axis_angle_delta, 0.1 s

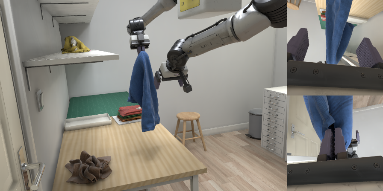R 301 -111 516, 1 50 -87, -100 2 0, 4. L 266 173 412, 1 -71 -70, 100 2 0, 94. Base. Camera 592 1068 576, -23 -95 -22, -97 25 -6

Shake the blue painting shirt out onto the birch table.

right position: 0.2 0.1 0.1; rotation: 0.00 0.00 -1.00 4.0; gripper: 0.7
left position: -0.8 -0.4 0.0; rotation: 0.00 0.00 1.00 4.0
